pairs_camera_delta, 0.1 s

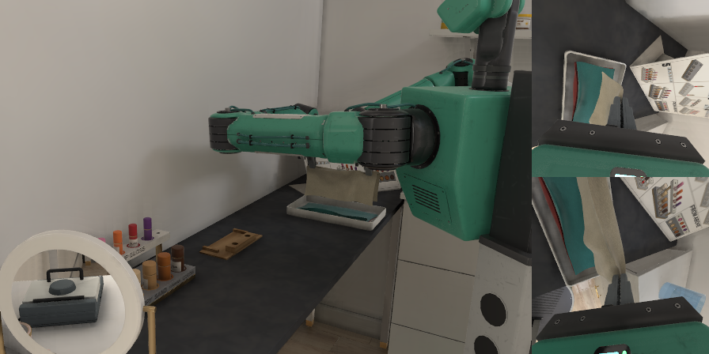R 335 -20 1629, 25 69 68, 35 -72 60, 3. L 159 -46 1701, 20 68 70, 34 -72 61, 2. Base. Camera 567, 3 -97 -26

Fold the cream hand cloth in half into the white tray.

R: position x=+1 y=-2 z=+13 rotation rx=+5.2 ry=+3.4 rz=-2.6 grip=+2 | L: position x=+5 y=-2 z=+20 rotation rx=+5.6 ry=+2.8 rz=-2.1 grip=+2 | base forward=+0 left=+0 turn_left=+0.0
